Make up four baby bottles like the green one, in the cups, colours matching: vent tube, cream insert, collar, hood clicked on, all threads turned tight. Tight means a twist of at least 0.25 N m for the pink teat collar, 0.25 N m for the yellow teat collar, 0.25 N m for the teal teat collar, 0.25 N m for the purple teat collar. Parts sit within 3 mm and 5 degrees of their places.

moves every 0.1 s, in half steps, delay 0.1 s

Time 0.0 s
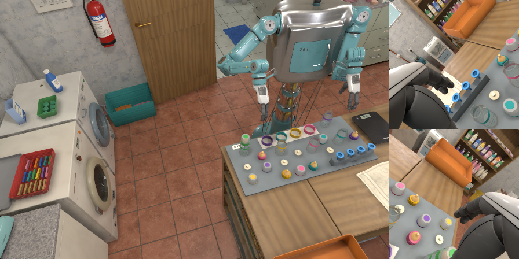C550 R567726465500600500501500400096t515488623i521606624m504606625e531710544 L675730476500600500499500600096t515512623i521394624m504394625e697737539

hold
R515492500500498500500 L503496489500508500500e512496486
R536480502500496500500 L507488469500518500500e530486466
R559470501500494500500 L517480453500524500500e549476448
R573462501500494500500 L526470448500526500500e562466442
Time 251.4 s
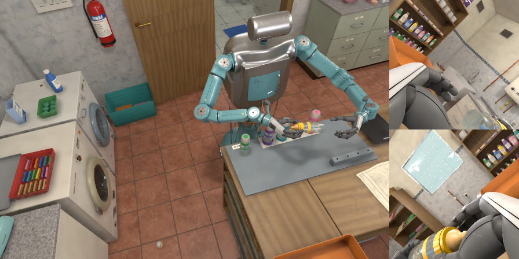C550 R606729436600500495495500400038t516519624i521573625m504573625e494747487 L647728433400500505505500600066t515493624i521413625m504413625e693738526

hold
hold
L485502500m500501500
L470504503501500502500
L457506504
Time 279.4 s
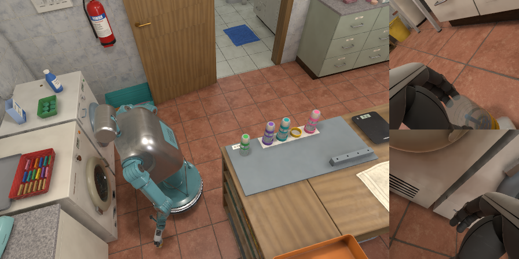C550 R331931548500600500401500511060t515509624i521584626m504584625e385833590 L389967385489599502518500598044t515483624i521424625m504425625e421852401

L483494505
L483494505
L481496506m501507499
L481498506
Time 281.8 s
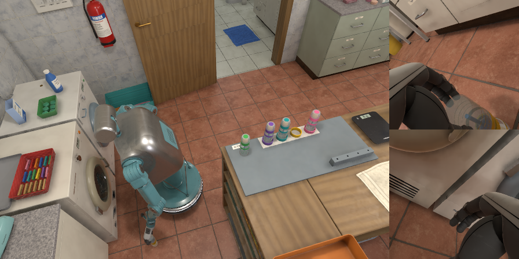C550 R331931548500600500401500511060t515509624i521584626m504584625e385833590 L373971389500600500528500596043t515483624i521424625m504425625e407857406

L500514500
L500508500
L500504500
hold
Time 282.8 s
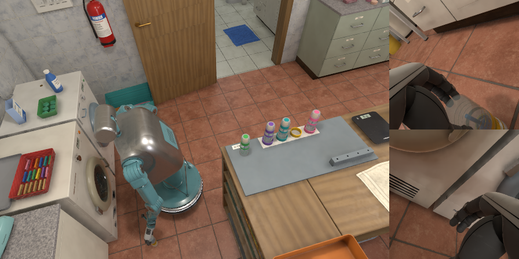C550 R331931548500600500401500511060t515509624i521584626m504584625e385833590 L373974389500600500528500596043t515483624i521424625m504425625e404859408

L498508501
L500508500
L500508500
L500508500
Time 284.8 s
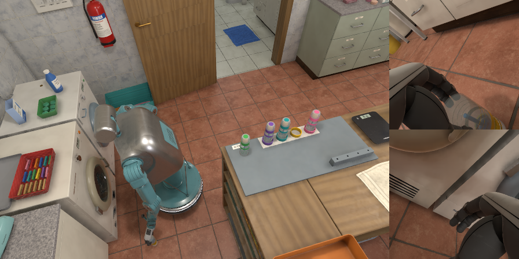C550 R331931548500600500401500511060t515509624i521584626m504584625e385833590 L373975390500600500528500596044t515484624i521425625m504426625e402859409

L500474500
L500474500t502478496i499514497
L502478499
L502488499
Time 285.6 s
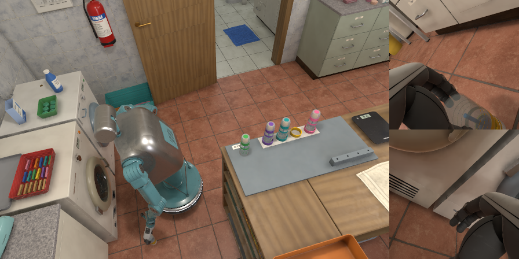C550 R331931548500600500401500511060t515509624i521584626m504584625e385833590 L373969389500600500528500596044t515484624i521425625m504426625e410857405

R500496500e509498495 L498494501
R498488499498500501500e522492489 L498486499e504490505
R499480498e529486485 L498478499e506482513
R500472500e529480485 L498472501e507474517
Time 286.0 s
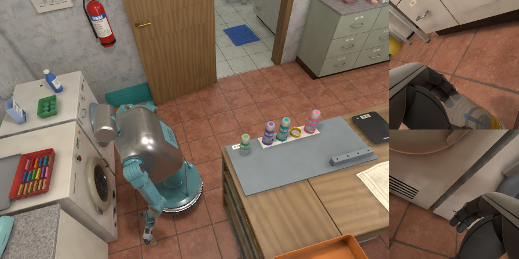C550 R331929548500600499401500511060t515509624i521584626m504584625e388832588 L372966389500600500528500596044t515484624i521425625m504426625e411854406

R498464501e527474486 L498464501e509468516
R500456500e528468488 L498456501e513462515
R500450500501500502500e526466490 L500450500e518458511
R500448500e525464493 L498446501e521458508
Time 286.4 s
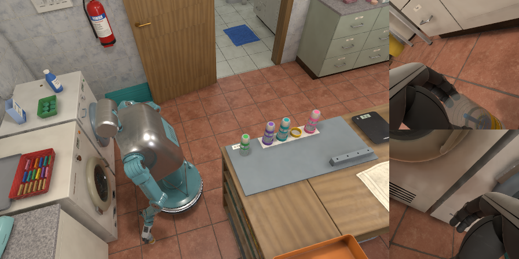C550 R330918548499600499401499511060t515509624i521584626m504584625e394825586 L372956389500600500528500596044t515484624i521425625m504426625e414846409

R500454500e521466494 L500452500498500501500e516460510
R498458501e517470493 L500458500e507462510
R500460500e515470494 L500462500e505462511
R500462500e513470494 L500462500e505462509
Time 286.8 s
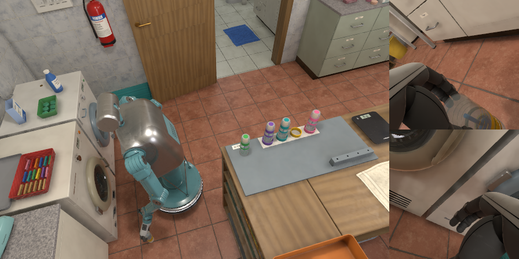C550 R330909548499600499401499511060t515509624i521584626m504584625e398818585 L371946389499600499528501596044t515484624i521425625m504426625e417838411

R500460500e513470494 L500460500e507462508
R500460500e513470494 L500460500e507462508
R502462499e511470495 L500462500e505462509
R500464500e511470495 L500462500e503462510
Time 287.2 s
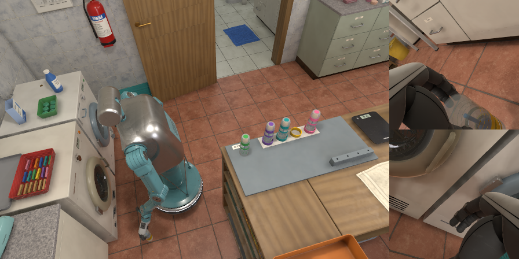C550 R330900548499600499401499511060t515509624i521584626m504584625e401811584 L372938389499600499528501596044t515484624i521425625m504426625e418830413

R500462500e511470495 L500462500e503462510
R500462500e511468495 L500462500e504462507
R500462500e509468495 L500462500e504462507
R500462500e509468495 L502460499e504462507
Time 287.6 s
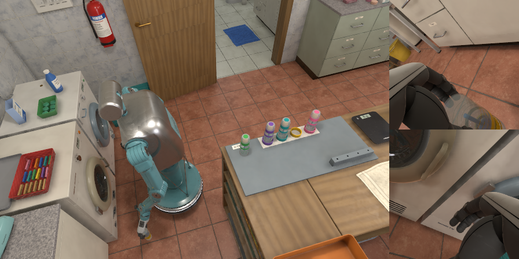C550 R330892548499600499401499511060t515509624i521584626m504584625e403805583 L372929389499600499528501596044t515484624i521425625m504426625e418822415

R500458500e511466495 L502458501e507460508
R500458500e511466495 L500458500e504460507
R500460500e509468495 L500460500e500460508
R500460500e509466495 L500460500e502460508
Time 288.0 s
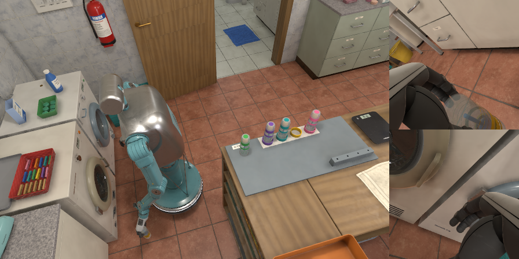C550 R330884548499600499401499511060t515509624i521584626m504584625e406798582 L372922389499600499528501596044t515484624i521425625m504426625e419813416

R500460500e508468493 L501462502e500460506
R502460501e510468493 L500460500e502460506
R502460501e510466493 L500458500e504460507
R500460500e508466493 L502460499e502460508
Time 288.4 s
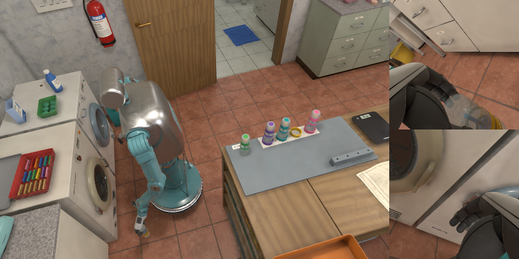C550 R330875548499600499401499512060t515509624i521584626m504584625e408791581 L372913389499600499528501596044t515484624i521425625m504426625e419805418

R500462500e506468492 L502462499e498460507
R500462500e508468491 L500460500e498460507
R500460500e510466491 L501458502502500499500e502458506
R500458500e510466491 L501460502e500458506
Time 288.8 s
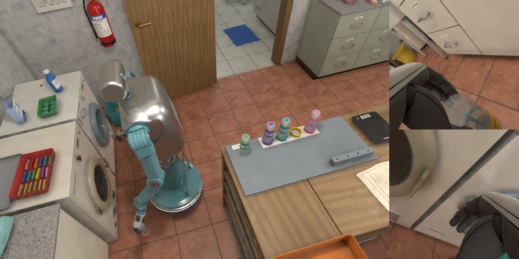C550 R330867548499600499401499511060t515509624i521584626m504584625e410783579 L372904389500600500528501596044t515484624i521425625m504426625e419796419

R502460499499500498500e509466489 L502460499e498458507
R502464499e509466487 L502462499e493458506
R501468502e508468485 L502468499e483458505
R501474502e507474483 L501474502e477462507
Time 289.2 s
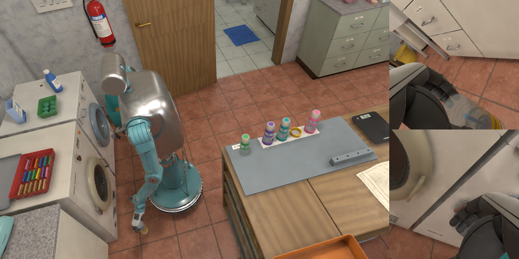C550 R331859548500600499401500511060t515509624i521584626m504584625e412776576 L373897389500600500528500596044t515484624i521425625m504426625e417787420

R502482499e507484483 L501482502499500498500e485476505
R500492500502500499500e506494486 Le497490503
Re504502493
hold
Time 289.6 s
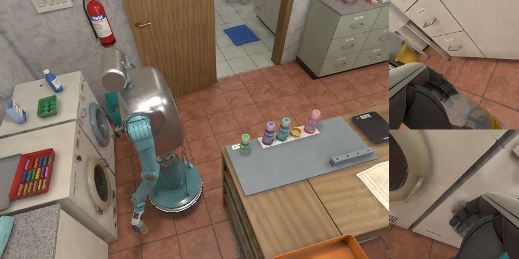C550 R331857548500600500401500512060t515509624i521584626m504584625e413774574 L373894390501600500528500596044t515484624i521425625m504426625e415784421

hold
hold
R496486495t500499500i500501500m500502500 L494480500
R491472490498500501500 L487460500
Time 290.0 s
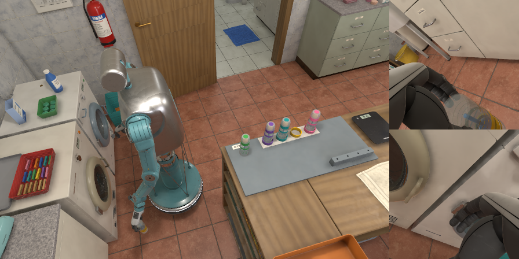C550 R330855547500600500401500512061t515509624i521585626m504585625e413774574 L372892390501600500528500596044t515484624i521425625m504426625e418784421

R488458487494500500500m500501500 L479436500
R483448484488498502500 L473416500e564492483
R479436479480498502500 L468402503e555488475
R476428476476498503500 L464396505500502500500e544490479
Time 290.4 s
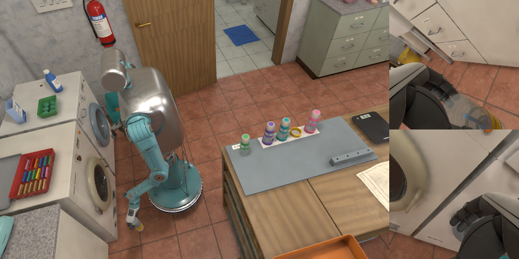C550 R326843543499599489401500511062t515508624i521585626m504585625e412772579 L366873390501600500528500596044t515484624i521425625m504426625e431783419

R474422476474498504500 L461394503501508502500e535490479
R472420477472498504500 L461394503501516502500
R472420475471498502500 L461394503500522500500
R474422474471498502500 L461394503500526500500
